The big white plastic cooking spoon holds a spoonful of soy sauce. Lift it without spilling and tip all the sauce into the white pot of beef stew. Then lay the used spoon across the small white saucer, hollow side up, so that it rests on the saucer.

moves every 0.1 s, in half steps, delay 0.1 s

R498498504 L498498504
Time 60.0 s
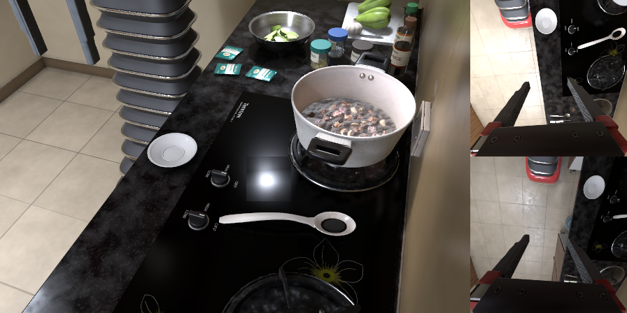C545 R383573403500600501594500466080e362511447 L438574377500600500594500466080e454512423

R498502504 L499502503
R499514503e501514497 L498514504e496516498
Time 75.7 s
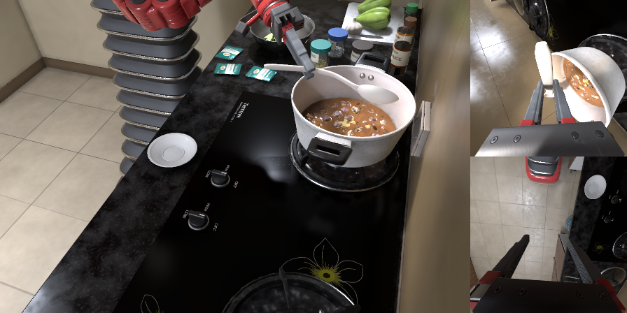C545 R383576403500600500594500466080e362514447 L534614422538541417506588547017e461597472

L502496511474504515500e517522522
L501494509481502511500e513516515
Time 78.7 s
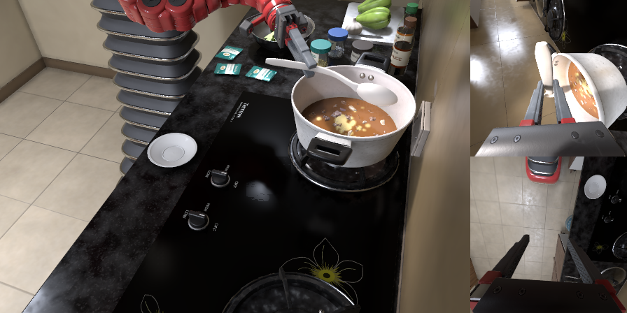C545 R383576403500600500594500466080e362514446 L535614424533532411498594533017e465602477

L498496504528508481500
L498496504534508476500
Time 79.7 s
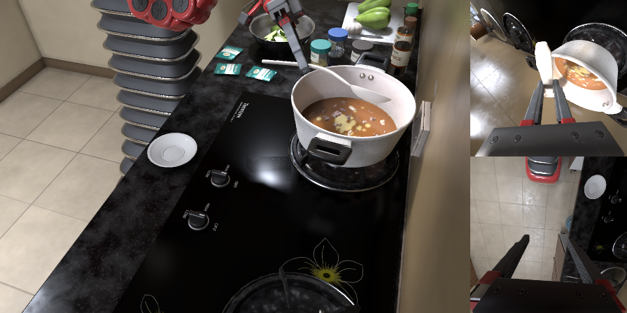C545 R383576403500600500594500466080e362514446 L532614425532560427538563568017e470601479

L482496505524528474500
L482496505521530476500e525502523
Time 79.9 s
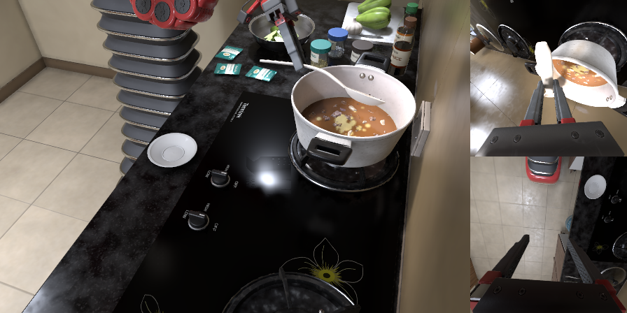C545 R383576403500600500594500466080e362514446 L530614425531564430548554570017e472601479

L481496506521532476500e534504536
L476498507518534478500e540506549
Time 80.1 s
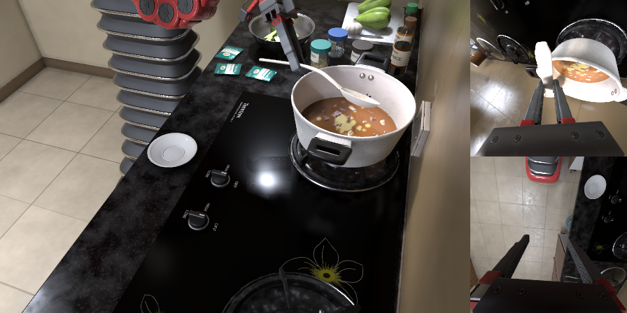C545 R383576403500600500594500466080e362514446 L529614425530566431558545568017e473601481

L475498505515536478500e540504549
L474500503511538480500e538502545
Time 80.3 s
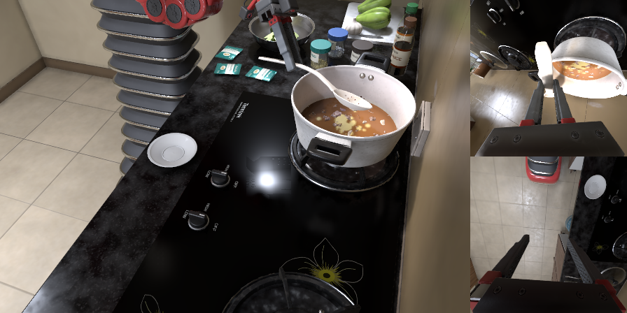C545 R383576403500600500594500466080e362514446 L527614425527568432567537564017e477602485

L473500502510540481500e536500539
L472502500508542482500e535498537
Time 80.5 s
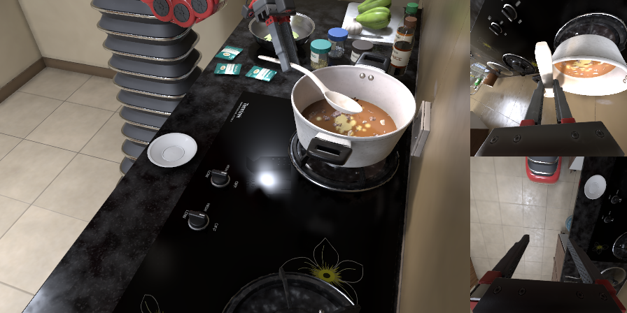C545 R383576403500600500594500466080e362514447 L524614425524569432577529557017e480602489

L472502500506542483500e535496537
L470504496504542484500e537494541
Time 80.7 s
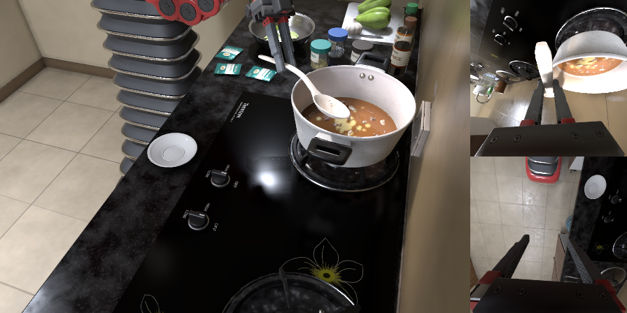C545 R383576403500600500594500466080e362514446 L522614425519570431585523547017e483602493

L467506496504542486500e538492543
L464506493504542486500e536490539
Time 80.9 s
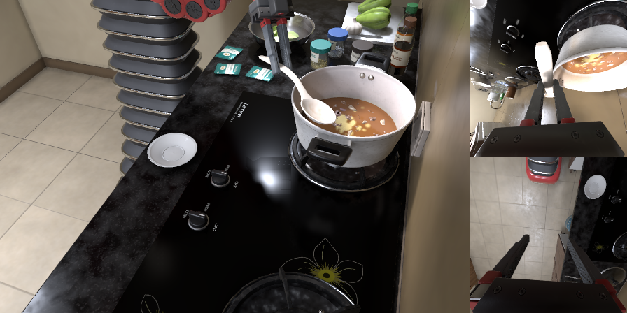C545 R383576403500600500594500466080e362514446 L519615424513570430591518536017e486601496

L460506491501544486500e531488530
L453510490500544488500e524492525
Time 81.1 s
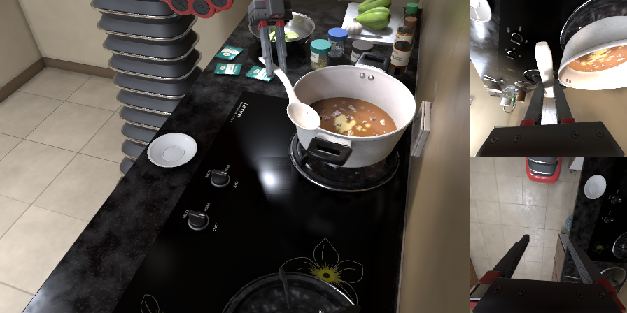C545 R383576403500600500594500466080e362514446 L516616423507571430596514524017e490600500

L447516489498544489500e519492521
L440520488498542489500e515492522
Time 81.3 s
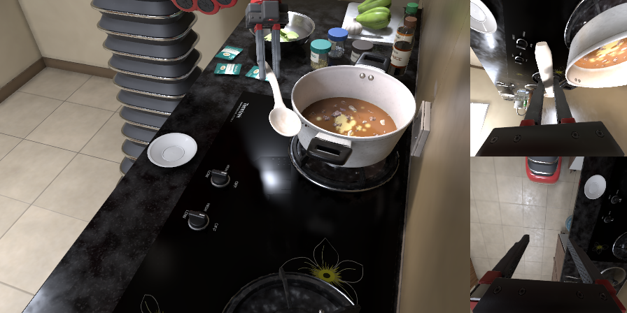C545 R383576403500600500594500466080e362514446 L512617422500571430599510510017e492600503

L433524488498542489500e510490522
L425528490498542492500e503494517
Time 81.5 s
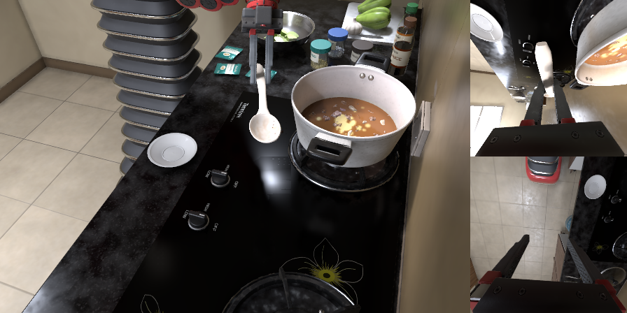C545 R383576403500600500594500466080e362514446 L507620421493571430600507497017e494599505

L420532493496540493500e491506505
L416536495497538495500
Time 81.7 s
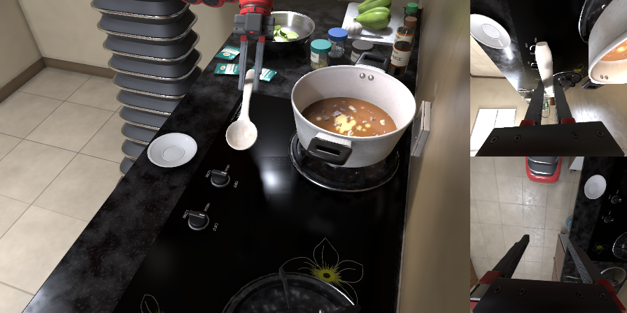C545 R383576403500600500594500466080e362514446 L500622419486571431599505484017e494598506

L414540499497534495500
L412544504498532497500
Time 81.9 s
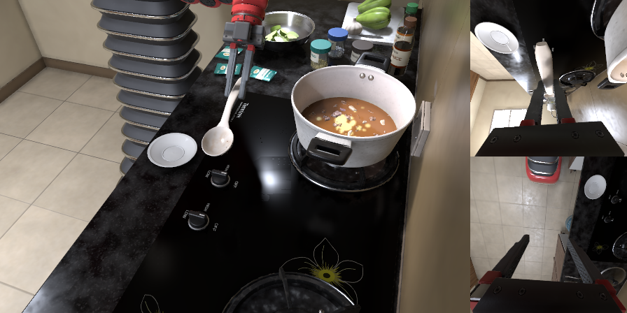C545 R383576403500600500594500466080e362514446 L493626419479571432596503473017e492599507

L411552510498530497500
L412558516499528498500
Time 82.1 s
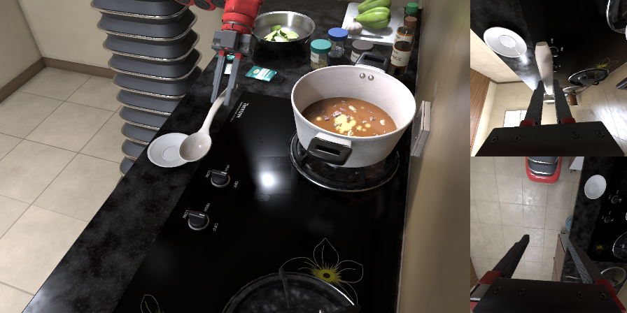C545 R383576403500600500594500466080e362514446 L485630419474570434593501464017e489602506

L413560522499524498500
L418566531499522498500
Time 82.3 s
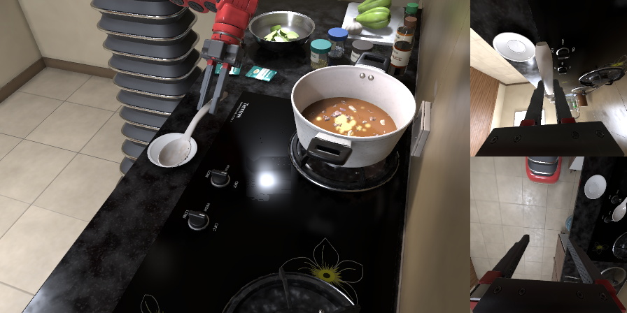C545 R383576403500600500594500466080e362514446 L478636420469570436590500456017e486605507

L421570536499518498500
L432570542500516500500
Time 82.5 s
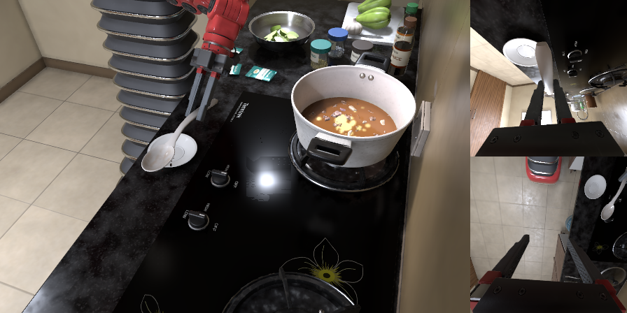C545 R383576403500600500594500466080e362514446 L470642422465571438587500450017e481608509

L440566544500512500500
L457552538500510500500
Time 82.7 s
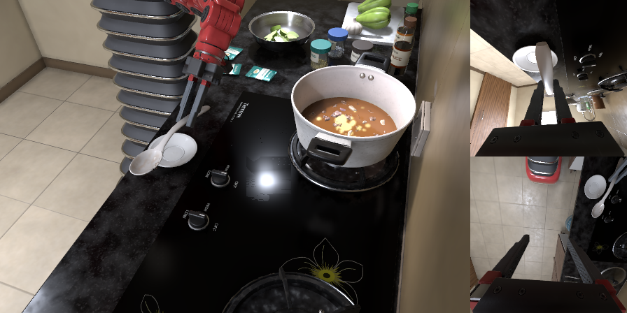C545 R383576403500600500594500466080e362514446 L464648425462571440584500447017e477611512

L473536529
L488516516
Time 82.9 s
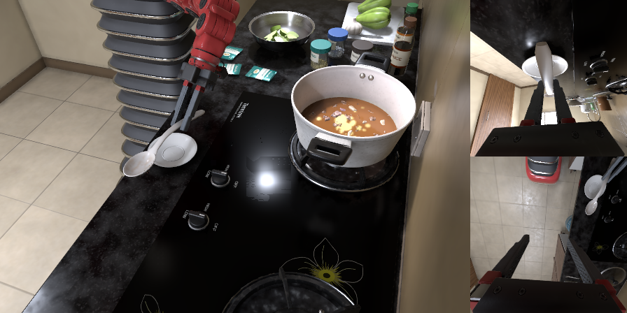C545 R383576403500600500594500466080e362514446 L460653429460570441583500444017e473613515

hold
hold
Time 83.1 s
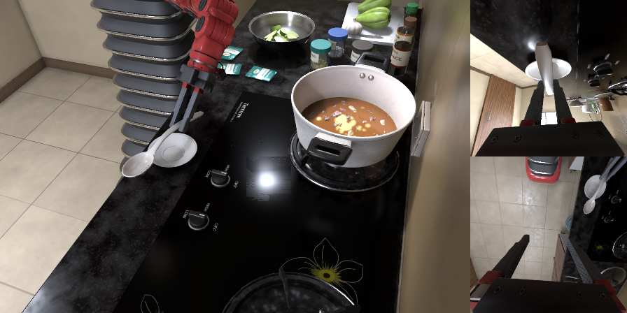C545 R383576403500600500594500466080e363514446 L460655430460570441583500444017e472614517

hold
L499508503
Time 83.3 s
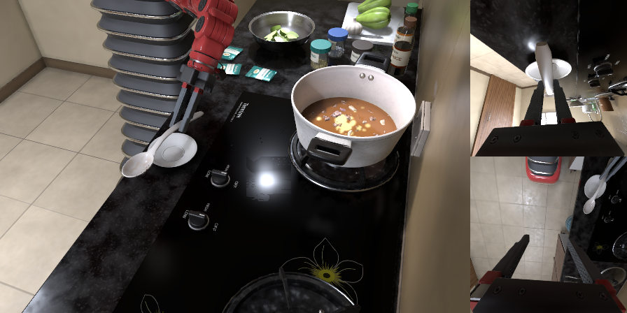C545 R383576403500600500594500466080e363514446 L460655430460571441583500444017e472614517

L499520503
L499538503
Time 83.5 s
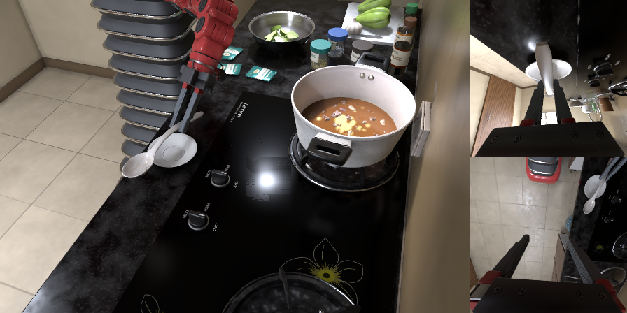C545 R383576403500600500594500466080e363514446 L460656430460570441583500444017e472614517

L498546501502500499500
L499544503
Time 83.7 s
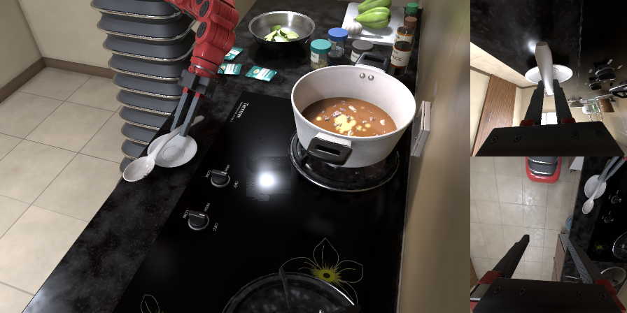C545 R383576403500600500594500466080e363514446 L460659430460570441582500443017e471615517

L499532503
L499516505
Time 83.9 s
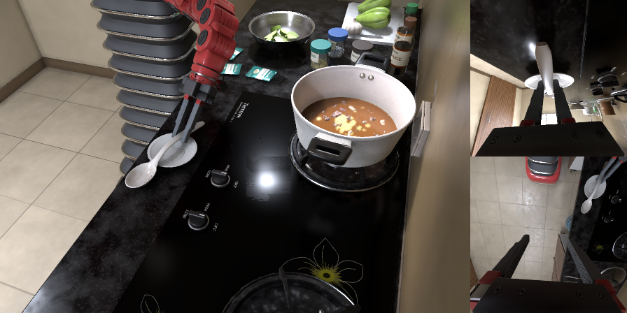C545 R383576403500600500594500466080e362514446 L460664429460571442583501444017e471616516

hold
hold
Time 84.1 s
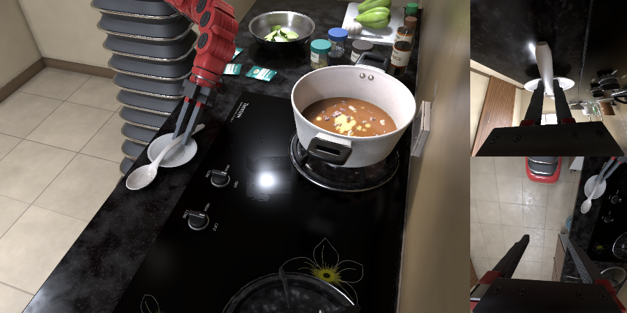C545 R383576403500600500594500466080e363514446 L460665429460571441583500444017e470617517

hold
R499498503 L499500503
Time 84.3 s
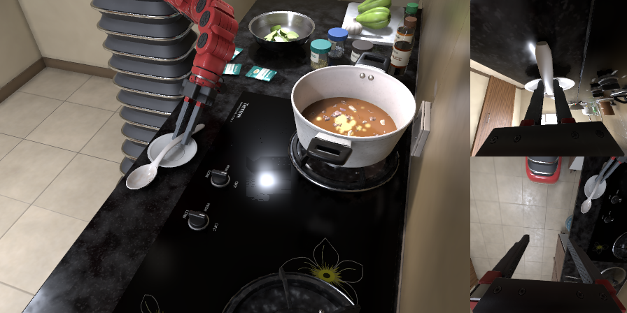C545 R383576403500600500594500466080e362514446 L460665430460571441583500444017e470617517

L499500503500500500514
hold
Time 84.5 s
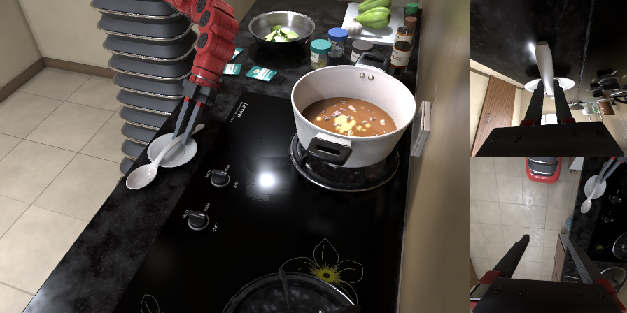C545 R383576403500600500594500466080e362514446 L460665430460571441583500444017e470617517

hold
hold
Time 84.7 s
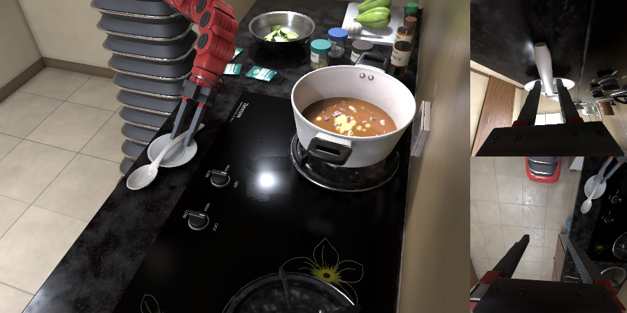C545 R383576403500600500594500466080e363514446 L460665430460570441583500444031e470617517

L499496503
L499488503
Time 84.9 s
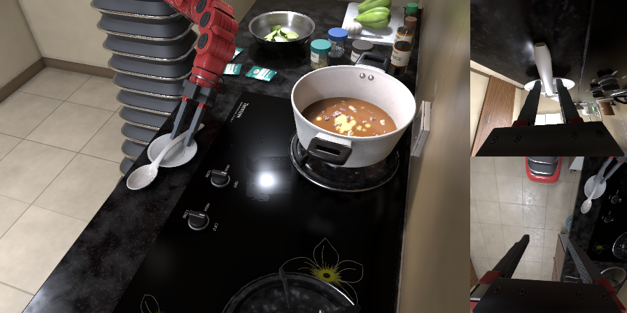C545 R383576403500600500594500466080e363514446 L460665430460571441583500444031e470617517

L502474503500500500508
L507450508e517478502
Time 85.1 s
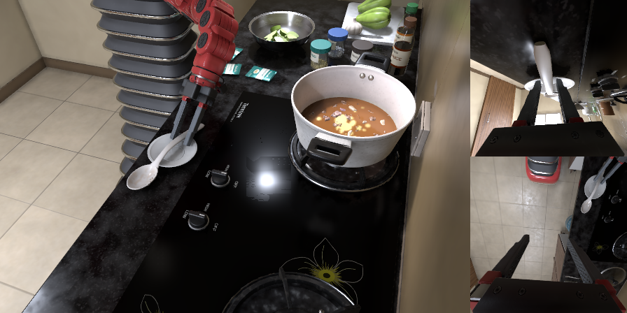C545 R383576403500600500594500466080e363514446 L460664430460571441583500444031e470617517

L517428513500500500531
L530412524
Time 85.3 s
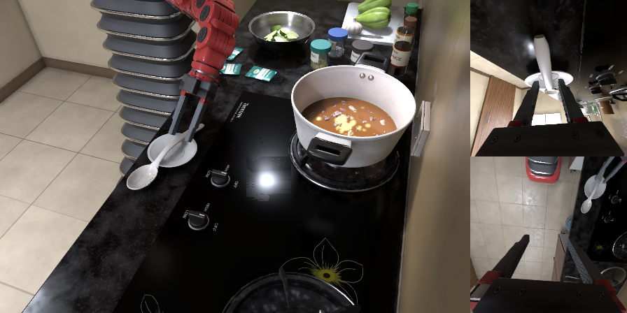C545 R383576403500600500594500466080e363514446 L460660430460571442583500444046e471616517

L544406532500500500527
L552412539
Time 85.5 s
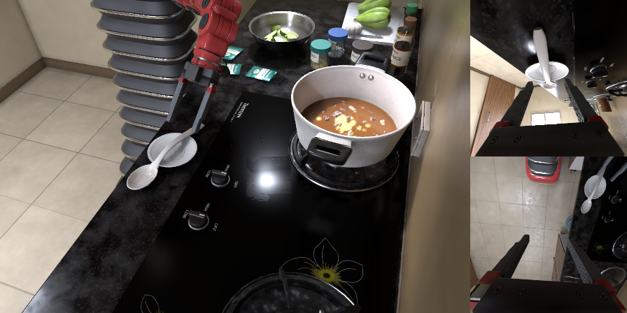C545 R383576403500600500594500466080e363514446 L463652432461571441583500444071e473612518

L553424536e543466515
L542446529499502503500e544468516
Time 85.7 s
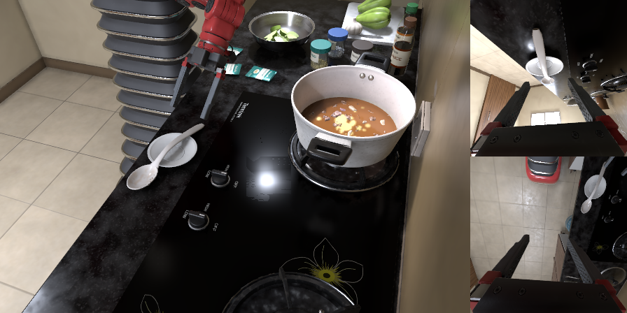C545 R383576403500600500594500466080e363514446 L468645436462571442583499445080e476609520

L528464521e537470513
L514480513
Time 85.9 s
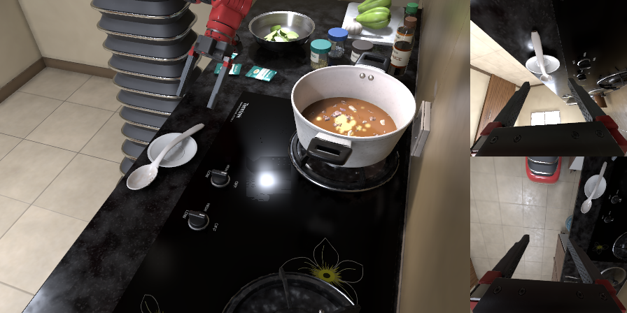C545 R383576403500600500594500466080e362514446 L472640438461571442583500444080e479606522

L504490507
hold
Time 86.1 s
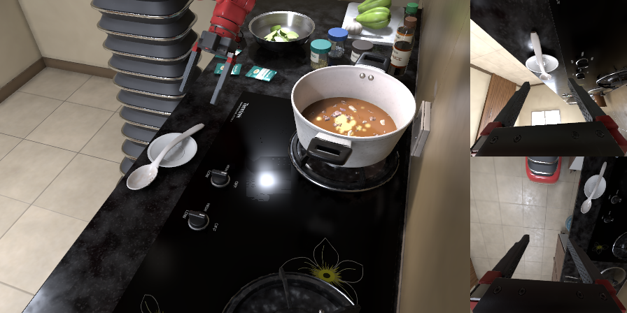C545 R383576403500600500594500466080e363514446 L473639439460571442583500444080e482604523

hold
hold
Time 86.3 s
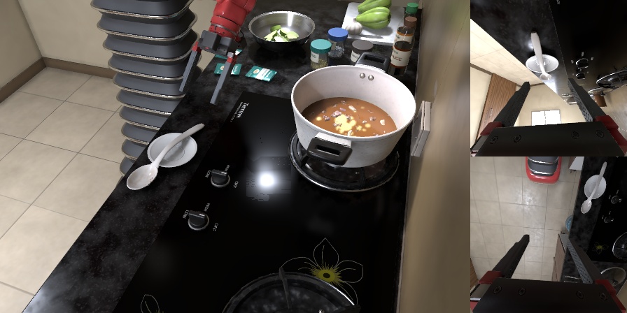C545 R383576403500600500594500466080e363514446 L473639439460571442583500444080e482604523

hold
hold
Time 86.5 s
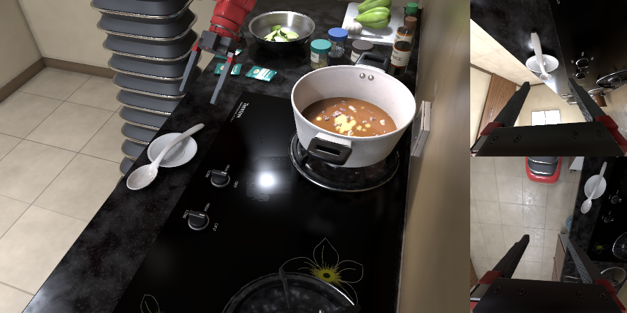C545 R383576403500600500594500466080e362514446 L473639439460571442583500444080e482604523

hold
hold
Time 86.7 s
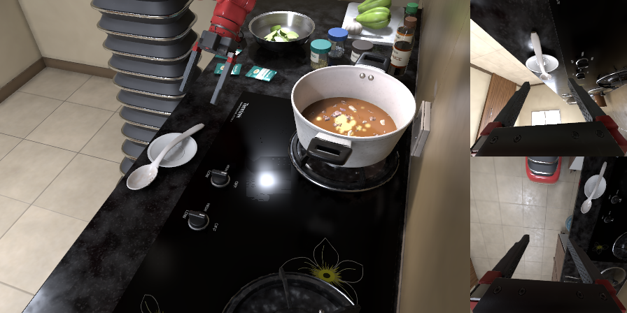C545 R383576403500600500594500466080e363514446 L473639439460571442583500444080e482604523

hold
hold
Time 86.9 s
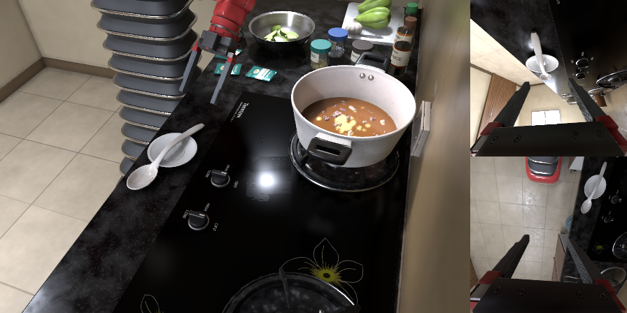C545 R383576403500600500594500466080e363514446 L473639439460571442583500444080e482604523

hold
hold
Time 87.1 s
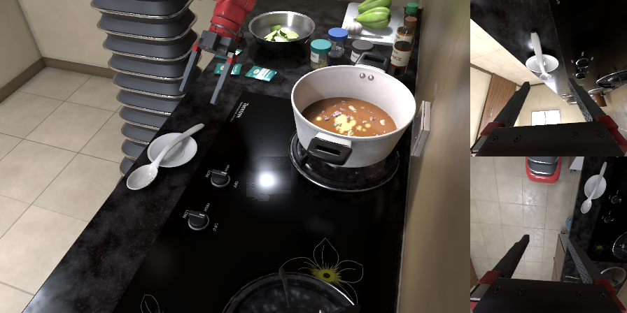C545 R383576403500600500594500466080e363514446 L473639439460571442583500444080e482604523

hold
hold
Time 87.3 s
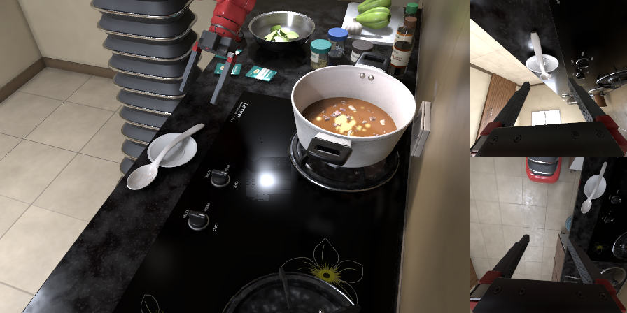C545 R383576403500600500594500466080e363514446 L473639439460571442583500444080e482604523

hold
hold
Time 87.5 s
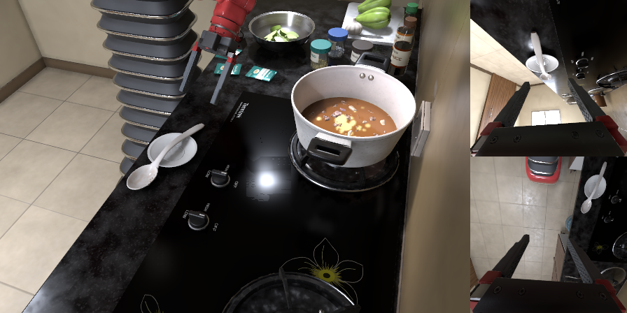C545 R383576403500600500594500466080e363514446 L473639439460571442583500444080e482604523

done
